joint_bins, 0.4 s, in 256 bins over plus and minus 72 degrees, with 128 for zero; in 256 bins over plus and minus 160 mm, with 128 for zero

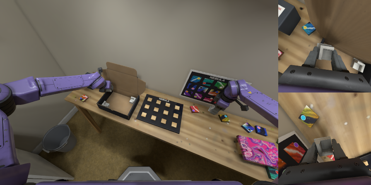R joints 68 77 100 88 57 94 114, 488 -487 76, 0 0 -100, -75 66 0, 45. L joints 107 41 52 92 60 48 45, 647 218 113, 53 -5 -85, -9 -100 0, 43. Torso joints 769. Base. Head 0 50. Camera 127 0 680, 64 0 -77, 0 -100 0

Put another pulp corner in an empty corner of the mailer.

128 128 128 128 128 128 128 111 125 130 129 129 134 116 111 108 128 128 128 128 128 128
